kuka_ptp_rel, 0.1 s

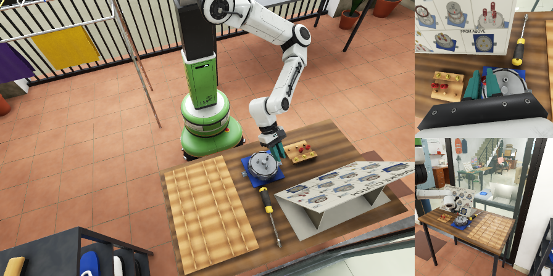R joints -86 63 116 121 -16 -68 111, 744 126 114, 61 20 -76, 29 -96 -1, 16. Torso joints 588. Base. Camera 1072 -222 884, -55 10 -83, 28 96 -7

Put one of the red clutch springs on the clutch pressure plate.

PTP_REL {A1 2.25, A2 -0.14, A3 -0.97, A4 -0.93, A5 -2.06, A6 -0.57, A7 0.90}
GRIP(9.9)
SET_torso({t1 -0.9})
